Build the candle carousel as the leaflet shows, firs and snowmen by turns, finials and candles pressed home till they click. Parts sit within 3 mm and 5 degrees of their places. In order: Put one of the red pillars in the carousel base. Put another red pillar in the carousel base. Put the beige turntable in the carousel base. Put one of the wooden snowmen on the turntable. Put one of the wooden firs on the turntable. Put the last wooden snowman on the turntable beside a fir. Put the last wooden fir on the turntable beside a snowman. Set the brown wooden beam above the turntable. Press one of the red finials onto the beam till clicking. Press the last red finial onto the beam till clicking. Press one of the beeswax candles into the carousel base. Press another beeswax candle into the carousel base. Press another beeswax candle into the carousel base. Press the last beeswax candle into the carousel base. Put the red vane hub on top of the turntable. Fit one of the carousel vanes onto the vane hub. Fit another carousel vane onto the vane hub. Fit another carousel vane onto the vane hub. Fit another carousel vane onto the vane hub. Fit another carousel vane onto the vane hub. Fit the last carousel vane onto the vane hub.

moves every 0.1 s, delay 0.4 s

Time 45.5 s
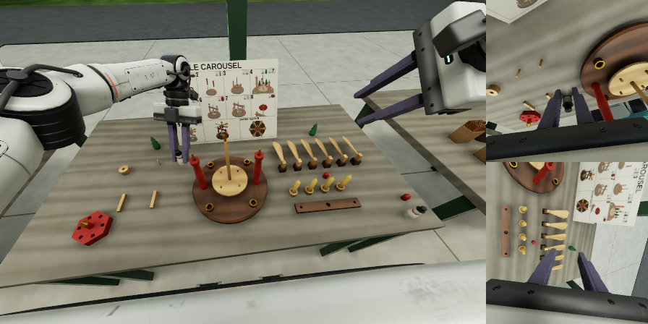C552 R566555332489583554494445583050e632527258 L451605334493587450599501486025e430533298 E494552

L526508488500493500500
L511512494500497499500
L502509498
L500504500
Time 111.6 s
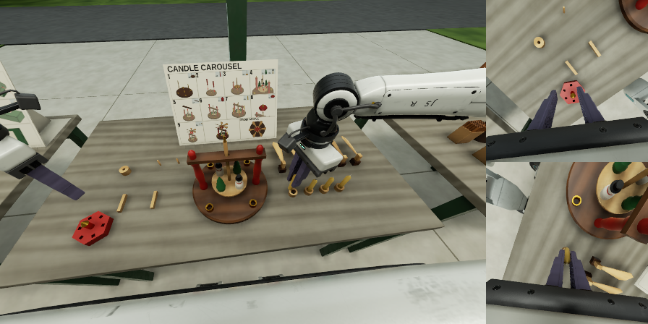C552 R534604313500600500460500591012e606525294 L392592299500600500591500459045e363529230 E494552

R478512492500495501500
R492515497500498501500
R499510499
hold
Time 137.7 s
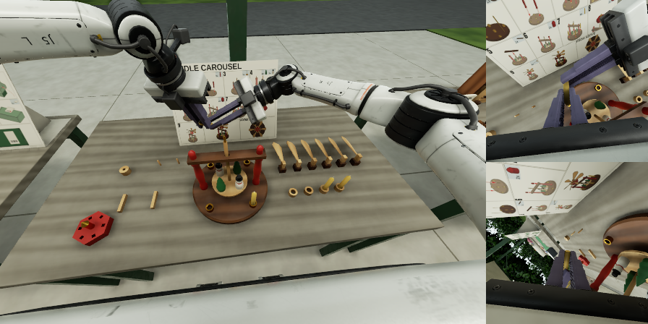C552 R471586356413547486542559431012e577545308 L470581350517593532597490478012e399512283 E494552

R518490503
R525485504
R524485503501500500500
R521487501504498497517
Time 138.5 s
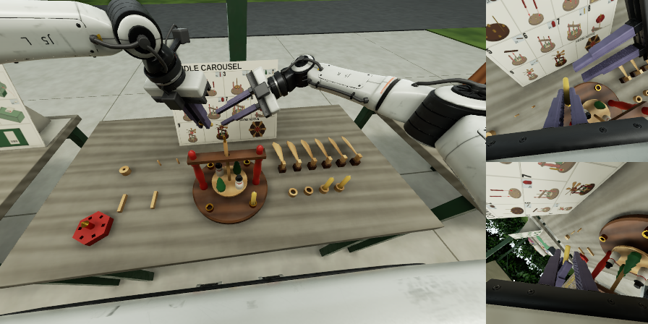C552 R482580358413548487543560432028e584542306 L470581350518593532597489477012e399512282 E494552

R550494486520483480500
R555495485518483479500
R559496484514484479500
R560497483512484479500
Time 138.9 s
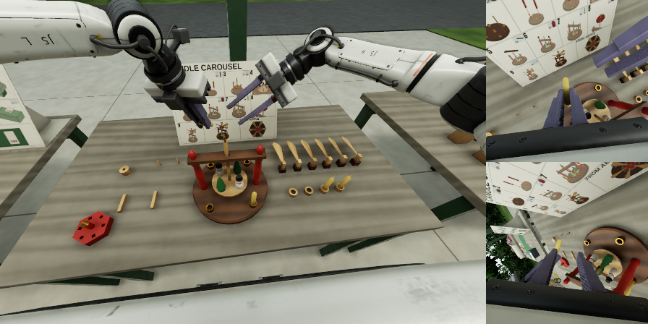C552 R495576355425565489563564456045e590533304 L470581350518593532597489477012e399512282 E494552

R560498483510485480500
R560499484508486480500e518485482
R561501484506486480500e518488481
R558502484504487481500e517492482
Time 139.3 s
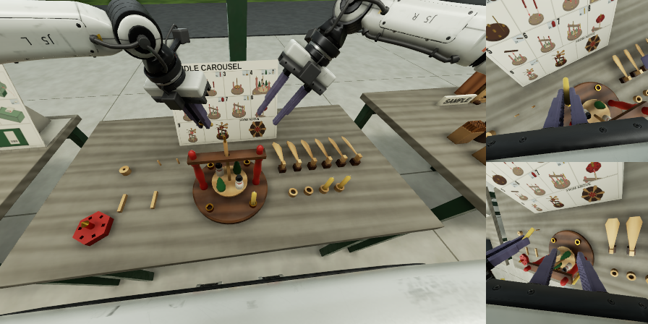C552 R520574348452587493587547490045e600521297 L470581350518593532597489477012e399512282 E494552

R554504485503489483500e516496483
R544507487502491486500
R530511491501494490500
R517510496500496494500
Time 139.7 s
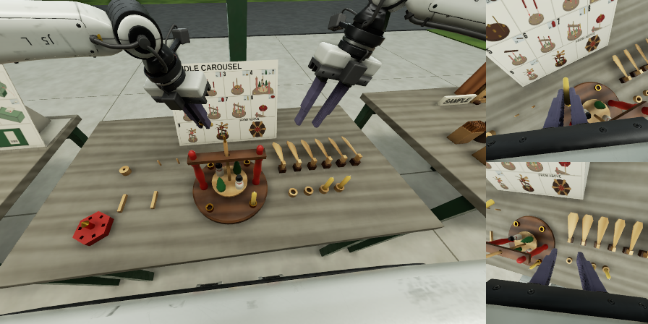C552 R546574341481598498597519515045e609515289 L470581350518593532597489477012e399512283 E494552

hold
hold
hold
L499503497494494502500
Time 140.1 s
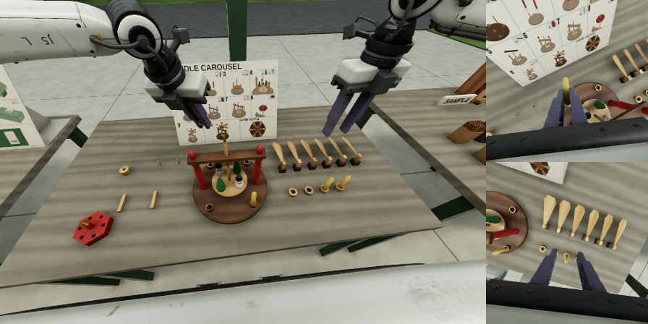C552 R563577336499600500596501527045e616515282 L470581350518593532597489477012e399512283 E494552

L498507494488488503500
L498513492482484503500
L498517489478480503500
R500500500 L499520487476478502500
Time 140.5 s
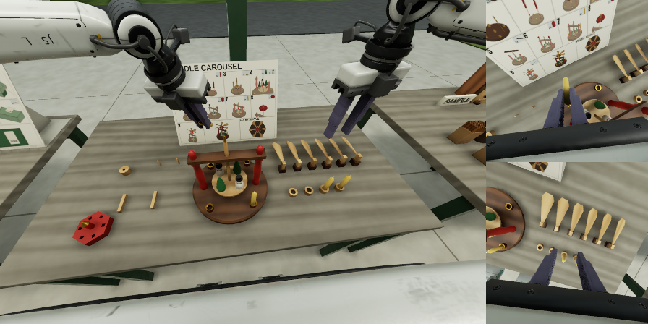C552 R564578336500600500596500528045e616515282 L470581350517594531597489479012e399512283 E494552

L500520487475477500500
L501521487474477497500
L502520488475478495500
L503519490479480493500
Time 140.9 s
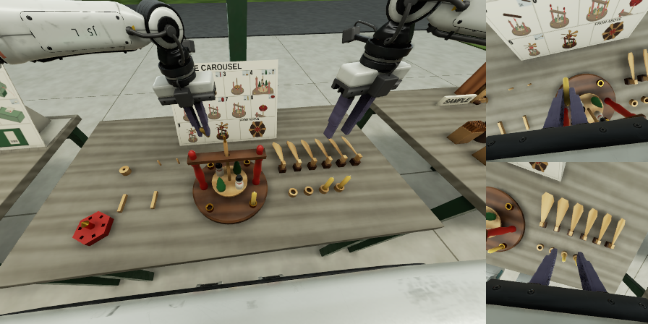C552 R564578336500600500596500527045e616515282 L469587345508600505599492509012e409513288 E494552

L503517492483483493500
L502516495488489495500
L501514498494495498500
L501508499498498499500
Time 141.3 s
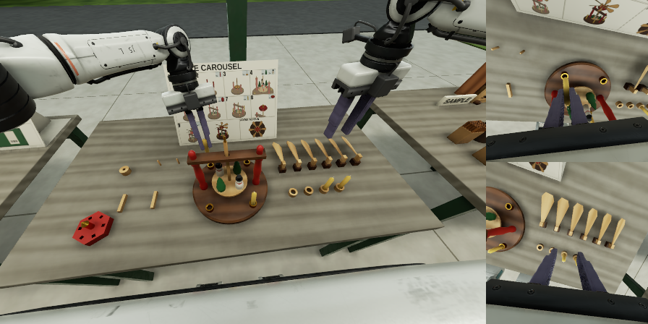C552 R564578336500600500596500527045e616515282 L470596340517594470590497544012e420524295 E494552

hold
hold
hold
L499501500501500501500
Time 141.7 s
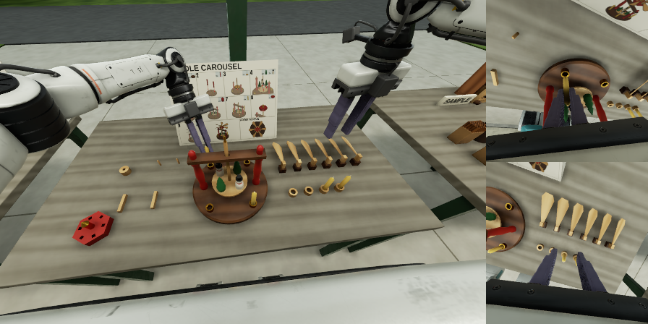C552 R564578336500600500596500527045e616515282 L471603338528587459582500557012e423534296 E494552

L499503501
L499504501502500501500
L500505501502500501500
L500505501
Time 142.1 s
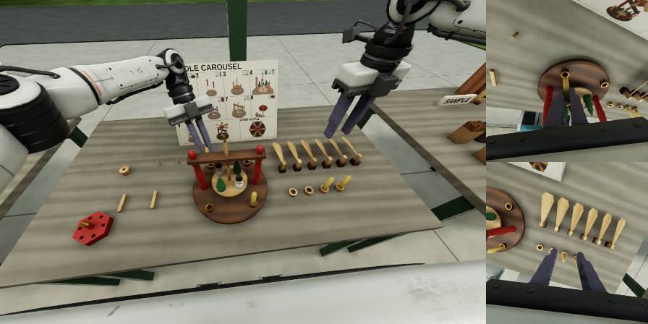C552 R564578336500600500596500527045e616515282 L471603338529587460582500557012e422534296 E494552

L500505500
L500506500
L500506500
L500505500
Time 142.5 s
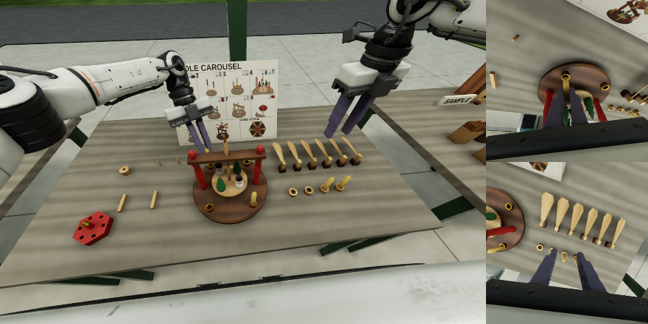C552 R564578336500600500596500527045e616515282 L471605338527588462582500558012e421534296 E494552

L500505500
L500506500
L500506500
L500505500
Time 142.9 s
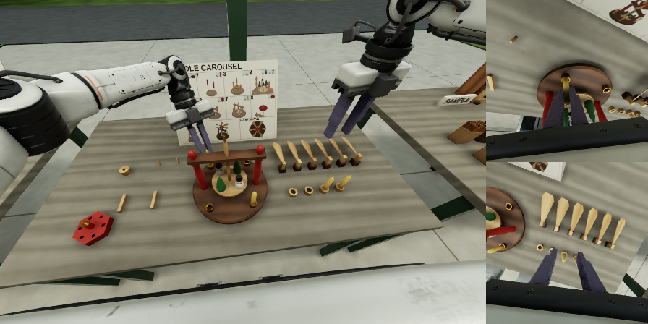C552 R564578336500600500596500527045e616515282 L471608338528588462582500558012e422535296 E494552

L500506500
L500509500
L500511500
L500513500
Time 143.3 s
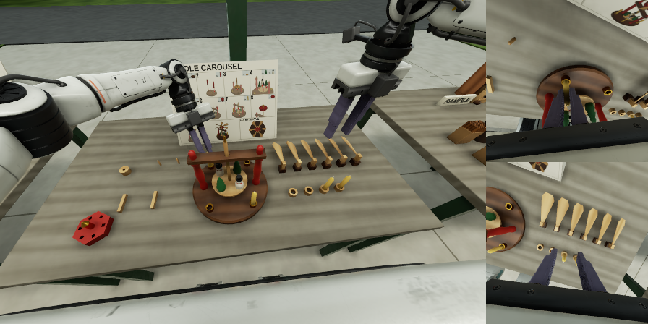C552 R564578336500600500596500527045e616515282 L471610338528588462582499558012e422536296 E494552

L499515500
L499517500
L500501501500500500500
hold
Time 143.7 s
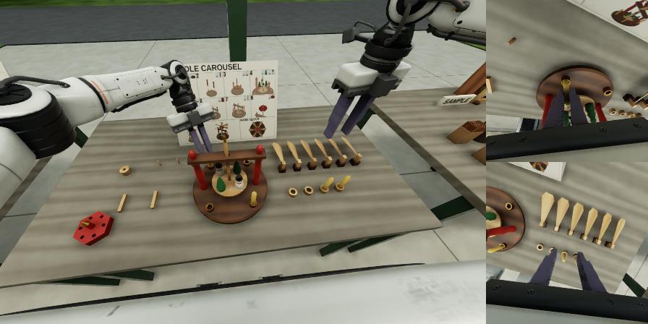C552 R564578336500600500596500527045e616516283 L471610339528588462582500558012e423537297 E494552

hold
hold
hold
hold
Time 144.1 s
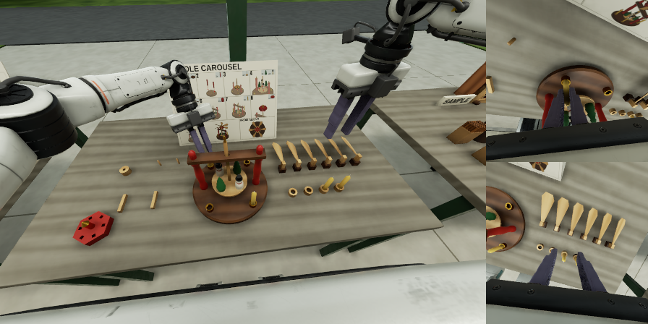C552 R564578336500600499596500527045e616515282 L471610338527588461582500557012e423537297 E494552

L500500500500500500500
hold
hold
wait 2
R506502495500497500491 L500500500500500500512
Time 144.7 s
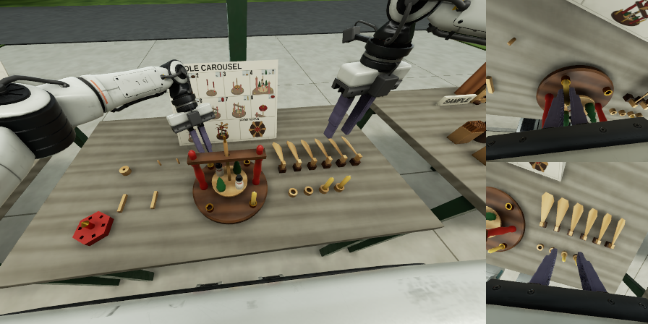C552 R564578336500600500596500527045e616515282 L471610338527588461582500557012e423537297 E494552

R513505489500492500500 L500498500
R521517482500488500500 L500487500
R528530477500485500500 L500474500
R530538475499483501500 L500470499501500500500
R527540476499484501500 L497471498501501500521
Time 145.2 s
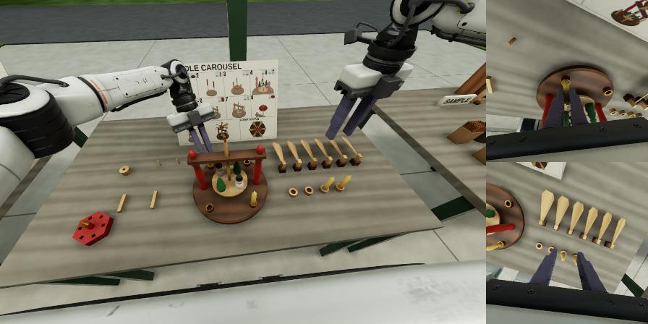C552 R566578334500600500595500531045e617516281 L471610338527588462582500557012e423537296 E494552

R520535483500489500500 L487476496503503500500
R512526490500493500500 L476482493506506501500
R505514495 L463486489510510502500
L453488486513513503500
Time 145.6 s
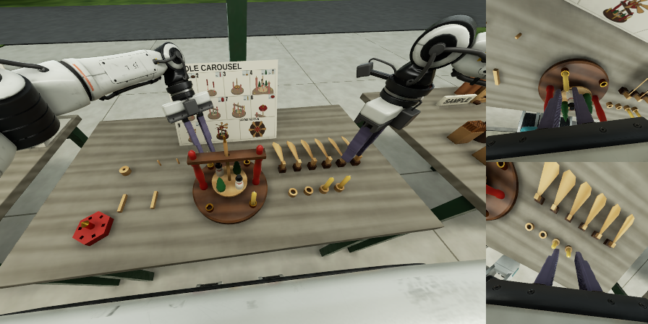C552 R578592325499600499585501552036e626524270 L470599338527589463582499557035e421532296 E494552

L448491484513515503500
L446494483513516504500
L446497483513517505500
L447499483512518506500e463494462
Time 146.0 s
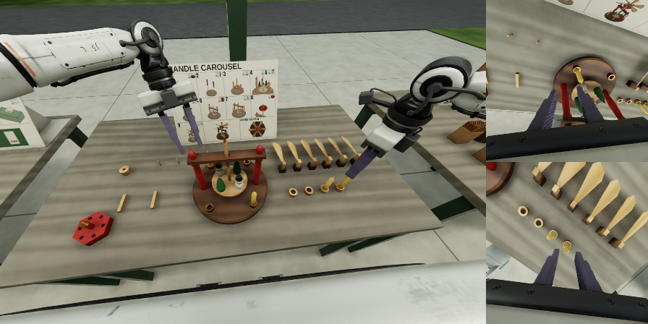C552 R582602320499600499580501560036e631530263 L457591334521593471588495547045e408524291 E494552

L450502484510516506500
L456506486508514505500
L468510490506510504500
L480511494503506503500
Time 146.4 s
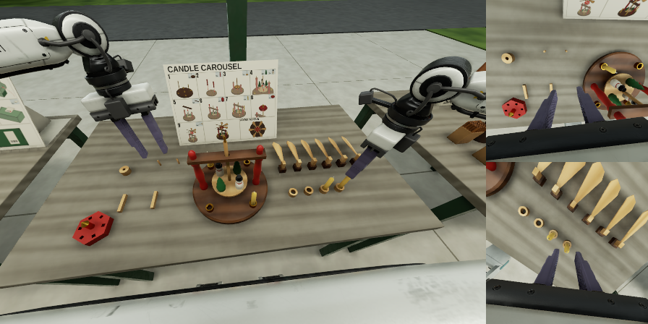C552 R582602320499600499580501560036e631530263 L433589327509599488597494522045e387519275 E494552

L491508497501503502500
hold
hold
hold
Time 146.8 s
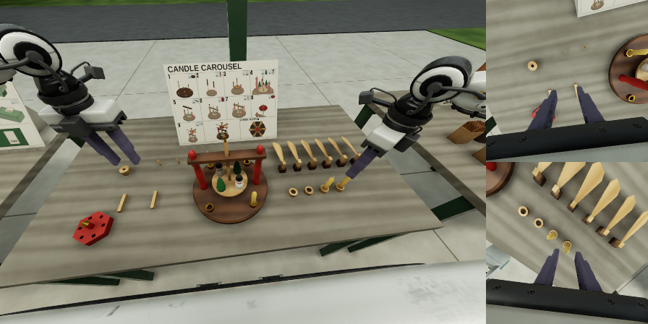C552 R582601320499600499580501560036e631530263 L416592322501600500600499503045e375520260 E494552

R500511500
R499521500501500499500
R499527500
R500528500e498502504
R501523500
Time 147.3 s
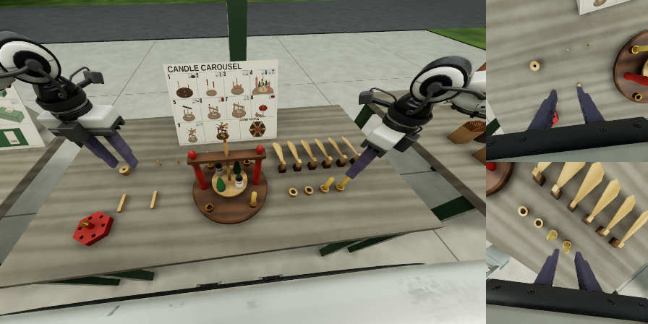C552 R582601320499600499580501560036e631530263 L415593321500600500600500501045e373521259 E494552

R500515500500500500464
R500508500
R500503500
hold
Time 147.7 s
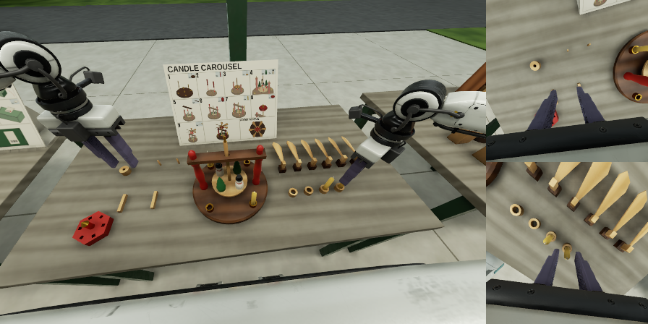C552 R582613320500600499580500560036e630531265 L415593321500600500600500501045e373521259 E494552

hold
hold
hold
hold
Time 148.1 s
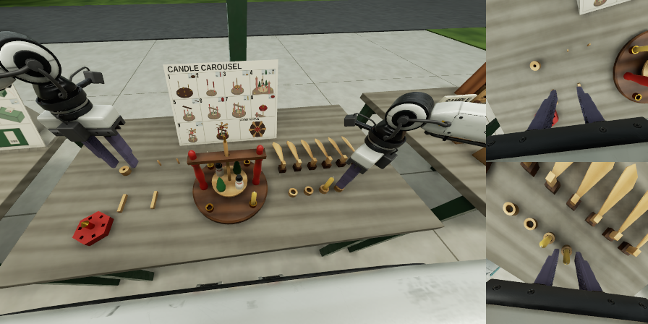C552 R582617320500600499580500560036e630532266 L415593321500600500600500501045e373521259 E494552

hold
R500489500
R499479501
R495477503
R490478508500500500500
R478480518
